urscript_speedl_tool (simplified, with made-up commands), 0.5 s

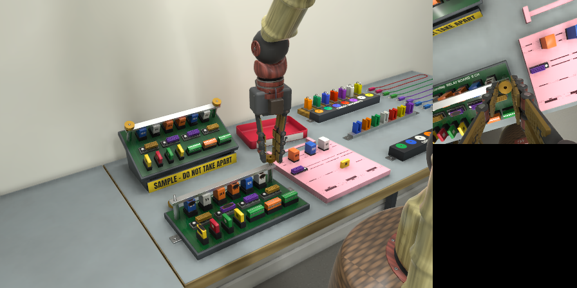R 110 485 874, 0 100 0, 97 -1 23, 24. Base. Camera 589, -3 46 89, 100 6 0

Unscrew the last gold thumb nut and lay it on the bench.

speedl(in_tool([0.001, 0.000, -0.027, 0.00, -0.01, 0.01]), a=5)
rq_move(227)
set_base([0.000, 0.000, 0.000])
